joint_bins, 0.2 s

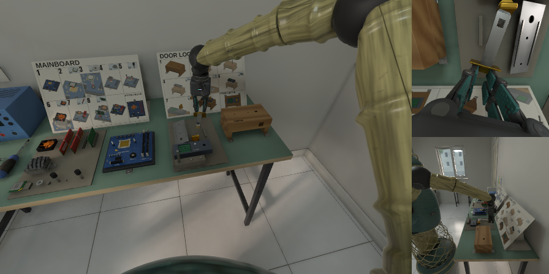R joints 123 0 47 79 136 60 -132, 813 149 876, 5 3 -100, -10 99 3, 19. Torso joints 489. Camera 132 13 1343, 73 12 -68, 16 -99 0

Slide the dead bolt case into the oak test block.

147 132 117 143 141 125 182 1 127
